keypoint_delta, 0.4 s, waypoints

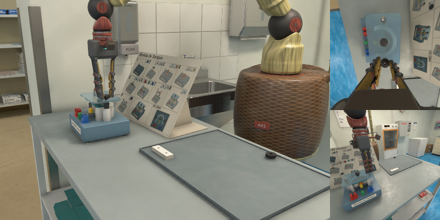R -207 237 1050, 0 100 0, 87 0 50, 27. Camera 401, 0 28 96, 100 0 0

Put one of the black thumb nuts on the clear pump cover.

R501500500505500538492500461
